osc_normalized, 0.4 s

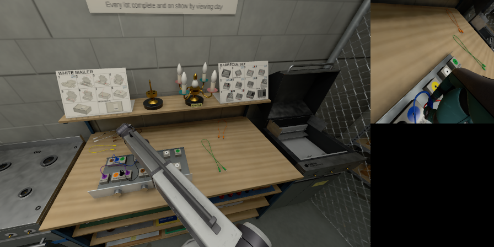R 719 299 92, -7 20 -98, 14 -97 -20, 0, tips 15 40 122, 16 63 122, 7 33 73, -8 29 66, -17 31 58. Base. Camera 38 152 825, 77 -18 -61, -23 -97 0

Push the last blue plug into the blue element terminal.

[-0.048, 0.012, 0.063, -0.023, -0.257, 0.039, 1.00, 0.000, 0.000, 0.000, 0.000, 0.000, 0.000, 0.000, 0.002, 0.006, 0.002, 0.002, 0.006, 0.004, 0.000, 0.006, 0.000, 0.000, 0.000]
